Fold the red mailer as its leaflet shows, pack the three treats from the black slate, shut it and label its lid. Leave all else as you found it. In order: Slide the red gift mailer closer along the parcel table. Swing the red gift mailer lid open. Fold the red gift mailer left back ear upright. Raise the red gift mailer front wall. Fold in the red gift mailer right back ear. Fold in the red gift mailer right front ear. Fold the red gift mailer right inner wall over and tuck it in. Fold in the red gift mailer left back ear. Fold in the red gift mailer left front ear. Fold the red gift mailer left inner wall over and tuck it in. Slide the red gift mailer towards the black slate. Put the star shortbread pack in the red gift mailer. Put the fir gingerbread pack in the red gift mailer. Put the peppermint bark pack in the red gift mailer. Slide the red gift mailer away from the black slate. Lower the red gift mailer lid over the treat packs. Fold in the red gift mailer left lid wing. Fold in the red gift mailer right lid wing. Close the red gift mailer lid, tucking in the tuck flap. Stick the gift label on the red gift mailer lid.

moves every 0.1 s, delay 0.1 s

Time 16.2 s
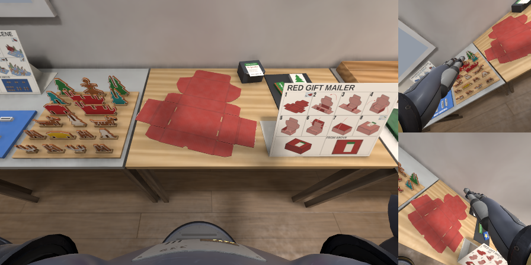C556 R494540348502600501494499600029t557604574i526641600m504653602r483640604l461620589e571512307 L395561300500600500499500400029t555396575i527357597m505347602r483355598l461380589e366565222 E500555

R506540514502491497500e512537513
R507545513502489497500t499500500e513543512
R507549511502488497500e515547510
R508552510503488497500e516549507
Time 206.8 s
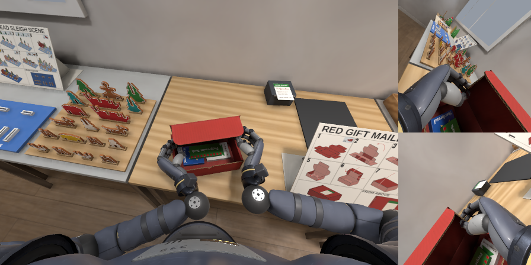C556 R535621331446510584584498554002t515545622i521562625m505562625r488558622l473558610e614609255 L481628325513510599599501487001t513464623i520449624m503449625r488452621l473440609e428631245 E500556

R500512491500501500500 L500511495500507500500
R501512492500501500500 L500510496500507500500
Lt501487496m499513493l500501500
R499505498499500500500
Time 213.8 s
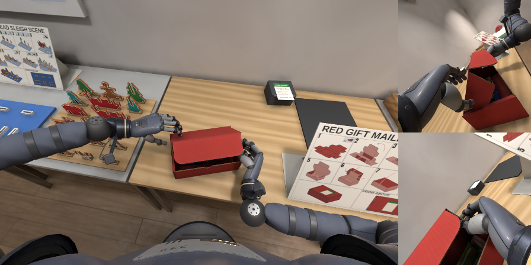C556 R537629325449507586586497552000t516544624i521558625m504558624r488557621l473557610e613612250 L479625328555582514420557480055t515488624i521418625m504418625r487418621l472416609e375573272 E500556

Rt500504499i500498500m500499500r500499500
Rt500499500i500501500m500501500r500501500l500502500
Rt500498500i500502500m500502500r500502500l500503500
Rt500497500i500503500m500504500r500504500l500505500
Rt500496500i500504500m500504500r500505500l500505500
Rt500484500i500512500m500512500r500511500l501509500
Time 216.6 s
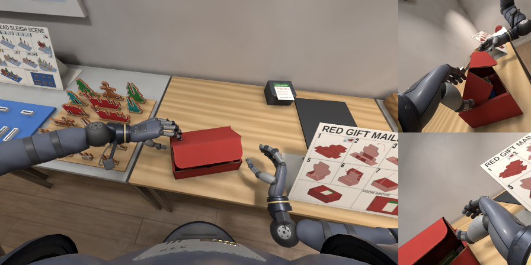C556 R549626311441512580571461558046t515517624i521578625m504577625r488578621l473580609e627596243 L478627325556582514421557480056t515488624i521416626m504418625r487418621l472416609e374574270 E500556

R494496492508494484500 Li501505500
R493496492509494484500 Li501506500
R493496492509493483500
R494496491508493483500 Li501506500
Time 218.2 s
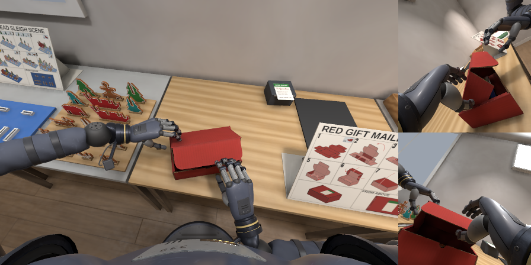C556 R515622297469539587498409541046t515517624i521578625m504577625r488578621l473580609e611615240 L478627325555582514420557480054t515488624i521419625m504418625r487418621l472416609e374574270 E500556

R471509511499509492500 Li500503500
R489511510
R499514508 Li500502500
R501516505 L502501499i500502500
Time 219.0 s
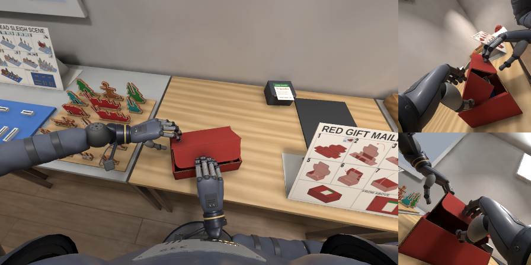C556 R503633304486542590493409542047t515517624i521578625m504578625r488578621l473580609e592626241 L478628325555582514420557480053t515488624i521421625m504418625r487418621l472416609e375574270 E500556

R499516509e496501507 L501505496i500499500
R499517508e496501507 L501506495i500499500
R500519503e496502503 L501511493i500499500
R500520499500500500500i500499501 L502516491
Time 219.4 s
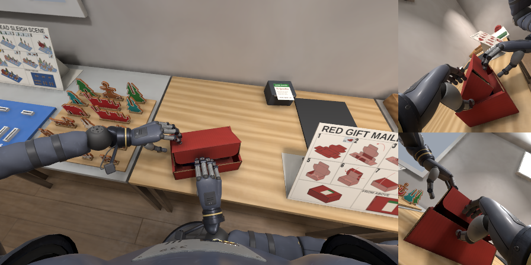C556 R503641307486542590493409542046t515517624i521578625m504577626r488578621l473580609e590627243 L478630323555582514420557480054t515488624i521419625m504418625r487418621l472416609e375576269 E500556

R500513499 L502516492i501499500
R501504496 L501513494i501499501
R504500479i501502500m500501500 L501508496i501500501
R506500463i501503500 L502505498
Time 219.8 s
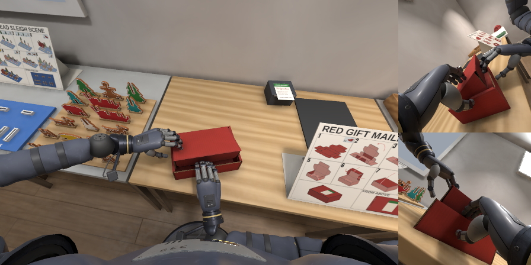C556 R503646306486542590493409541044t515517624i521574626m504576625r488578621l473580609e589627242 L479636320556582514421557480055t515488624i520417625m504418625r487418621l472416609e375579267 E500556

R505500470i501503500 L502510497i501502500
Ri500501500 L502518495
L501521496i501502500
L500519498
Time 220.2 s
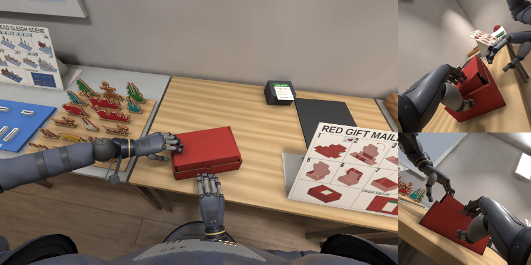C556 R505646295486542590493409541046t515517624i522578626m504577626r488578621l473580609e591627237 L479640319556582514421557480055t515488624i521417626m504418625r487418621l472416609e376582267 E500556

L500516499
L501513499i500502499
L501508499i500501500
hold
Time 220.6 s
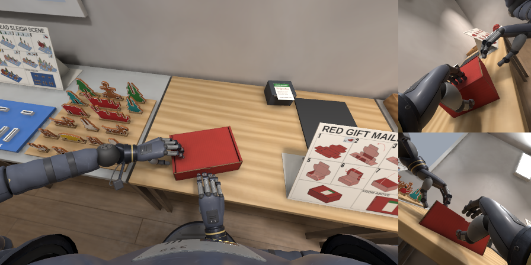C556 R505646295486542590493409542046t515517624i521578626m504577626r488578621l473580609e591627236 L479646318556582514421558480055t515488624i522418626m504417624r487418621l472416609e377586266 E500556

Li499502500m501503501
L501505500m501504502
hold
Lm501504502
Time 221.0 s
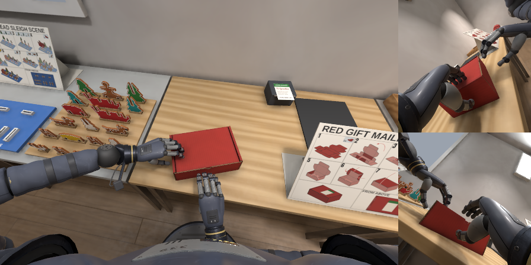C556 R505646295486542590493409542046t515517624i521578626m504577626r488578621l473580609e591627236 L479646318557581515421558480056t515488624i521418625m504416625r487418621l472416609e377586265 E500556

Lm501504501
Rt500497501i499504501m500495498r500499500 Lm501505501
Rt500488502i497513501m500480487r500487496l501493499
Rt500479500i495522499m501472471r501470479l503476492
Rt500477498i495522497m502474459r502465456l506461472 Lm501505501
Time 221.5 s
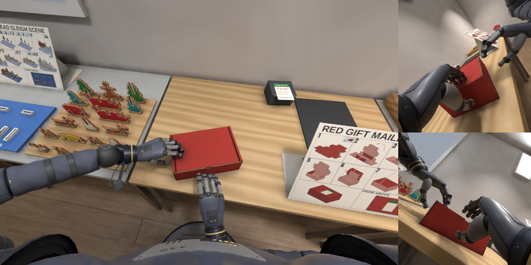C556 R505646295486542590493409542049t515512625i520583627m504569621r488574620l473578609e591627236 L479646318557581515421559480056t515488624i521418625m504417625r487418621l472416609e377586265 E500556

Rt501483497m502487466r502479454l504470457 Lm501506501
Rm501496480r501494473l502486465
hold
Rt500499500m500500497r500500498l500500493 Lm501506501
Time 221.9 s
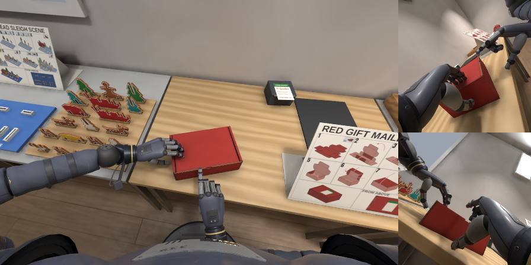C556 R505646295486542590493409542070t515489623i515605624m506544577r490540571l478538568e591627236 L479646318557581515421559480055t515488624i521419625m504417625r487418621l472416609e377586265 E500556

Rr500500498
Rr500500498l500501497
R501499500t500505501i500496501r500500497l501501498 Lt500498500i500502500m500505500r500502500l500503500
R504488500t500515501i500485501e506497503 L499498499t500490500i500510500m500502500r500510500l500511500
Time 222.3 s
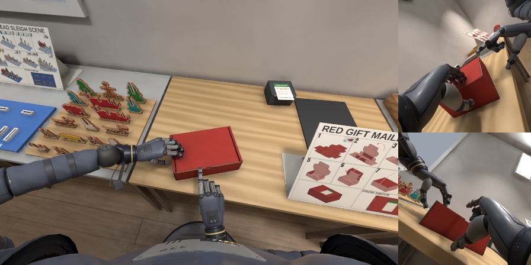C556 R505646295486542590493409542072t515488623i515605624m506544574r490540568l478539561e591627236 L479646318557581515421559480055t515488624i521419625m504417626r487418621l472416609e377586265 E500556

R508473500t500516501i500484501r500500499e513494503 L496486499t500497500i500501500r500506500l500505500
R513468504499503500500t500513500i500487500 L493471501t500495500i500502500m500502499
R518472509498506499500t500513500i500487500 L493462503500501500500t500493499i500503499m500505499r500503500l501502500
R524480515496510498500t500514500i500487500 L499466513501500498500t500501500i500501500m500501500r500501500l501502500
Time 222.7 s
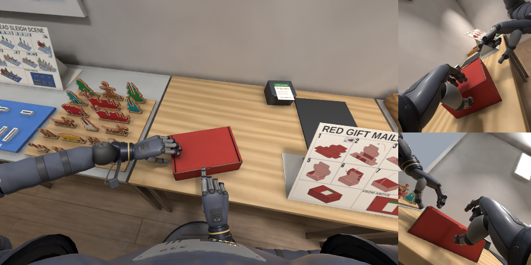C556 R508637295487543589494410542047t515504624i515588625m506544574r490540566l479539559e595625236 L477640318556582514421557480047t515483624i521422625m504419625r487424621l472423609e375581265 E500556

R529487522495514498500t500513500i500488500 L508476526501499495500t500497500i500505500m500508500r500505500l500505500
R532492526495516498500t500510500i500488500 L514484536502499493500m500505500
R532493527495516497500t500509500i500493500e500499504 L516489541502499492500i500505500m500505500
R532493526495516497500t500507500i500495500e499500506 L512493530501499494500t500501500i500501500m499500500
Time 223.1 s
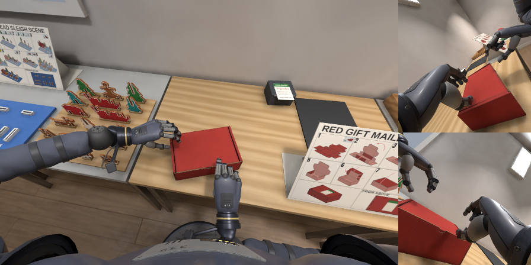C556 R520631304505549587500413549023t515520624i515572625m506544574r490540566l479539559e598624235 L480628328560578516424562480036t515478624i521428625m504426625r487429621l472427609e376579270 E500556

R532492526494517497500t500503500i500497500e497501506 L506497512501499497500t500492499i500504500m500502500
R532492525494517498500t500500499i500499500e496502507 L501499501t500498500i500501500m500503500
R532492525495516498500t500506498i500493498m500500499r500500499l500500499 Lt500494499i500504499
R532492526495516497500t500501500i500499500m500500501r500500499l500499500 Lt500502501i500499500m500501500
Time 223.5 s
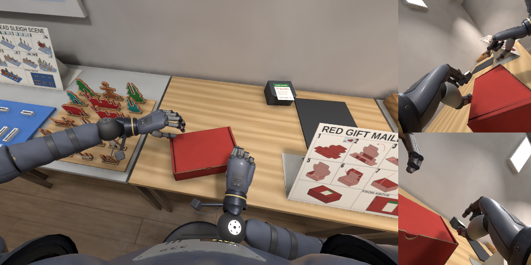C556 R535628315527556578509417556015t515526624i516567625m506544574r490540566l479539559e597624238 L483626335565574517428567481029t515474624i521431625m504429625r487430621l472428609e380583274 E500555

R532492527494516497500t500508499i501493498m500500499r500500498l500500499 Lm500501500
R532493527494516497500t501514497i502487496m500500497r500500497l500500498
R532493526494516497500t499498501i499503501m500500499r500500499l501500500
R522495518496512498500t499493502m500500502r500500502l500500502
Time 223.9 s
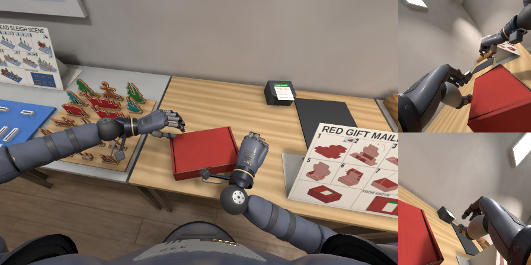C556 R550625326547560565520422559002t516534623i517558623m506544573r490540564l478539558e595625243 L483626335564574518428567481030t515476624i521431625m504430625r487430621l472428609e380583273 E500556

R509497507m500500502r500500502l500500502
R502499501500501500500m500500501
R500500499
hold
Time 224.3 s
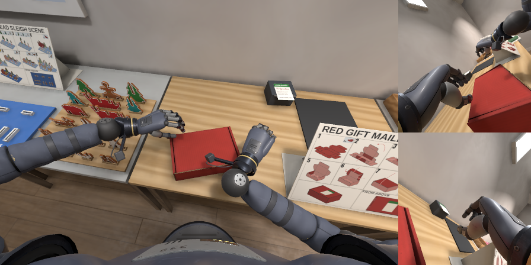C556 R556624330554562557525424560012t515528625i515566625m506544574r490540566l478539559e593626246 L483626335564574518428567481030t515476625i521431625m504431625r487430621l472428609e380583273 E500556

hold
B500500503
B500500514
B500500532
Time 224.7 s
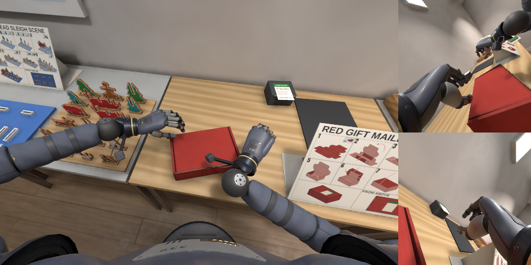C556 R556624330554562557525424560013t515527625i515566625m506544574r490540566l478539559e593626246 L483627335564574518428567481030t515476625i521431625m504431625r487430621l472428609e380583273 E500556

R499499500 B500500547
R498499500 L498500500 B500500552
L498500500 B500500545
B500500529
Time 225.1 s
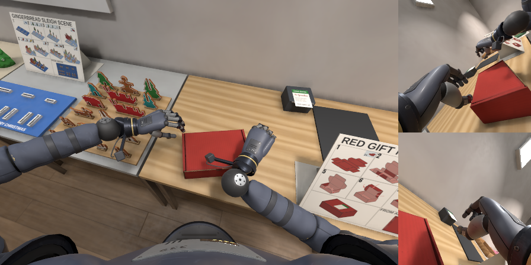C556 R556624330554562557525424560013t515527625i515566625m506544574r490540566l478539559e593626246 L483627335564574518428567481030t515476625i521431625m504431625r487430621l472428609e380583273 E500556

hold
L503500500
R502501500
hold
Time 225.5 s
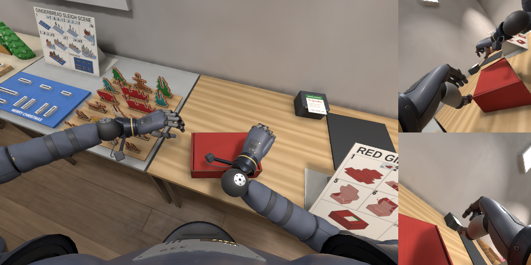C556 R556624330554562557525424559013t515527625i515566625m506544574r490540566l478539559e592626246 L483626335565574518428567481030t515476625i521431625m504431625r487430621l472428609e380583273 E500556

hold
hold
hold
hold
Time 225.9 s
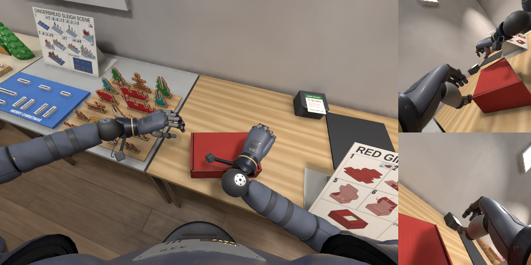C556 R556624330554562557525424559013t515527625i515566625m506544574r490540566l478539559e593626246 L483627335565574518428567481030t515476625i521431625m504431625r487430621l472428609e380583274 E500556

R501499502501500500500
R503496506503501500500
R506491513505502499500e495502501
R510486520508502498500e492504500
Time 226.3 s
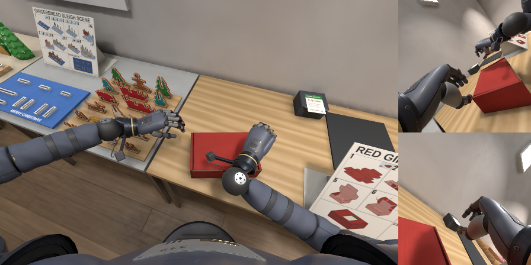C556 R557623332555560558525422557013t515527625i515566625m506544574r490540566l478539559e593625247 L483627335564574518428567481030t515476625i521431625m504431625r487430621l472428609e380583274 E500556

R516482526511503497500e491504501
R522478530513504496500e489504502
R527476533514505495500e487504503
R533477533513506493500e486504503
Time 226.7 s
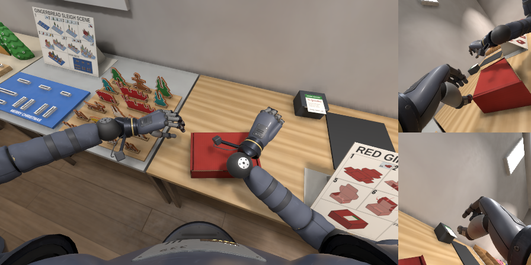C556 R565614344561547564524413542013t515527625i515566625m506544574r490540566l478539559e589627247 L483626335564574518428567481030t515476625i521431625m504431625r487430621l472428609e380583274 E500556

R539478532512506491500e484505503
R544482530510506490500e483505503
R548489527506506490500e483505503
R552497523502506490500e482504503
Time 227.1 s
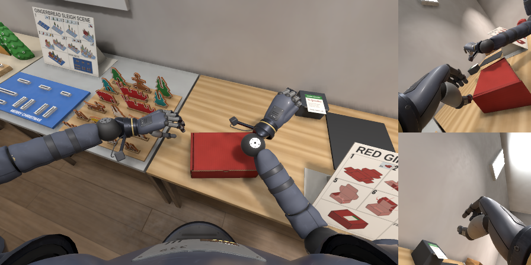C556 R583605357572529564515405526013t515527625i515566625m506544574r490540566l478539559e582629248 L483627335564574518428567481030t515476625i521431625m504431625r487430621l472428609e380583273 E500556

R554506519499506491500e482504502
R554516514495506493500e482503502
R552525509492505495500e483503501
R549533504490504497500e484503500
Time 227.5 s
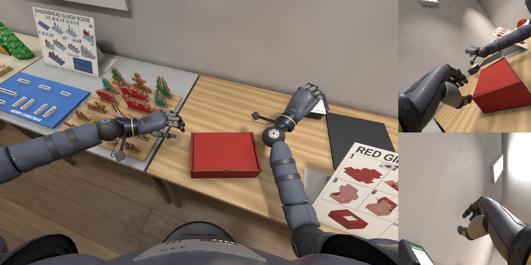C556 R606609365580522556506405529013t515527625i515566625m506544574r490540566l478539559e574631250 L483627335564574518428567481030t515476625i521431625m504431625r487430621l472428609e380583273 E500556

R544538499489503499500e485502500
R537540496489502501500e486502500
R530539494489501502500e488501500
R523535493490501503500e490501500
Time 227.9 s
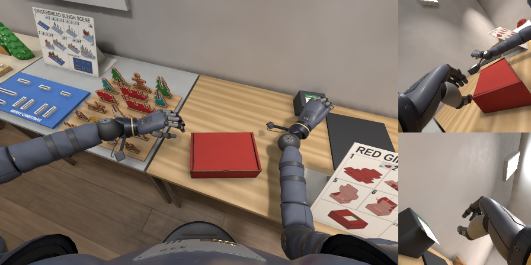C556 R624625364582530549507410544013t515527625i515566625m506544574r490540566l478539559e568632250 L483627335564574518428567481030t515476625i521431625m504431625r487430621l472428609e380583274 E500556

R516528493493501503500e492501500
R510519494495501502500e494501500
R505509497e496500500
R502502499499500501500
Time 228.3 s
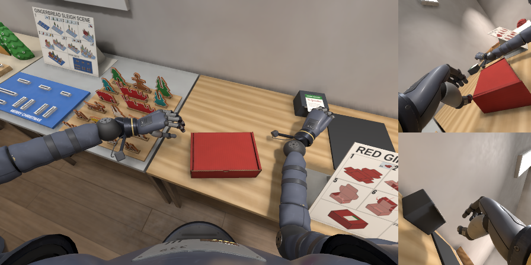C556 R630636361581537544510416553013t515527625i515566625m506544574r490540566l478539559e565632250 L483627335564574518428567481030t515476625i521431625m504431625r487430621l472428609e380583274 E500556

hold
hold
R499500500
R501505506498500501500
